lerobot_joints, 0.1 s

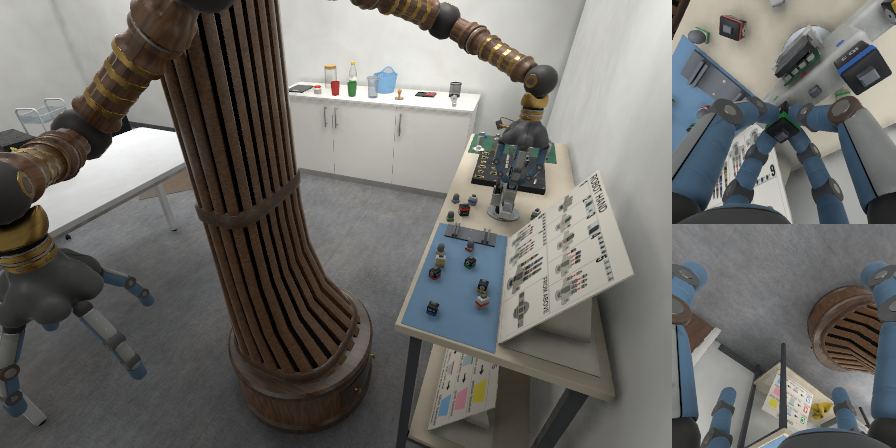R joints -13 -52 75 128 52 -102 -129, 50 -639 981, 0 0 -100, 0 100 0, 195, tips 0 -110 179, 109 0 179, 0 109 179, -109 0 179. L joints 61 73 -108 97 77 -69 -50, 645 326 937, 0 -14 -99, -1 99 -14, 23, tips 0 20 178, 20 0 178, 0 -22 178, -19 0 178. Torso joints 504. Base. Camera 581 -784 1448, -37 74 -56, 90 43 -3
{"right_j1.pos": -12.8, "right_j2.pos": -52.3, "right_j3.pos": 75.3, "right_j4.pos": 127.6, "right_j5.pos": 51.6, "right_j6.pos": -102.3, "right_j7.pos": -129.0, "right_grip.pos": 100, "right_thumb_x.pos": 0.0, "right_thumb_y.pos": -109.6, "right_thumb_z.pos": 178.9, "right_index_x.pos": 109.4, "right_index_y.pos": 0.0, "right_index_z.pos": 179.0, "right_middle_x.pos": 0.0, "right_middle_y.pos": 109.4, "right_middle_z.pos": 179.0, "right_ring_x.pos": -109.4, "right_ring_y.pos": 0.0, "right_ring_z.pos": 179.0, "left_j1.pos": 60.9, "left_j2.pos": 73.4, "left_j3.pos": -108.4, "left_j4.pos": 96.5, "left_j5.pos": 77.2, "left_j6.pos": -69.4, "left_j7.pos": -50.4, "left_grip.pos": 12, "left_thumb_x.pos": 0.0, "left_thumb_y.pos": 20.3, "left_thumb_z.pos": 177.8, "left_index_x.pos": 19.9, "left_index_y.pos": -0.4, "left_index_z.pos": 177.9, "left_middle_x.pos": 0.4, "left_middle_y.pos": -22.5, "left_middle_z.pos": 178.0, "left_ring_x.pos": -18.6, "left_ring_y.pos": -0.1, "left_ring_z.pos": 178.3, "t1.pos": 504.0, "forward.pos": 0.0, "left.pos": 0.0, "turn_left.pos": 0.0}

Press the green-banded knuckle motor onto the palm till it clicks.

{"right_j1.pos": -12.9, "right_j2.pos": -52.3, "right_j3.pos": 75.3, "right_j4.pos": 127.7, "right_j5.pos": 51.5, "right_j6.pos": -102.4, "right_j7.pos": -128.9, "right_grip.pos": 100, "right_thumb_x.pos": 0.0, "right_thumb_y.pos": -109.6, "right_thumb_z.pos": 178.9, "right_index_x.pos": 109.4, "right_index_y.pos": 0.0, "right_index_z.pos": 179.0, "right_middle_x.pos": 0.0, "right_middle_y.pos": 109.4, "right_middle_z.pos": 179.0, "right_ring_x.pos": -109.4, "right_ring_y.pos": 0.0, "right_ring_z.pos": 179.0, "left_j1.pos": 60.6, "left_j2.pos": 73.2, "left_j3.pos": -109.5, "left_j4.pos": 95.6, "left_j5.pos": 77.1, "left_j6.pos": -68.3, "left_j7.pos": -50.7, "left_grip.pos": 4, "left_thumb_x.pos": 0.0, "left_thumb_y.pos": -6.5, "left_thumb_z.pos": 160.9, "left_index_x.pos": -18.3, "left_index_y.pos": -0.2, "left_index_z.pos": 149.8, "left_middle_x.pos": -0.5, "left_middle_y.pos": 16.6, "left_middle_z.pos": 150.8, "left_ring_x.pos": 19.0, "left_ring_y.pos": 0.1, "left_ring_z.pos": 149.4, "t1.pos": 504.2, "forward.pos": -0.1, "left.pos": 0.1, "turn_left.pos": 0.0}
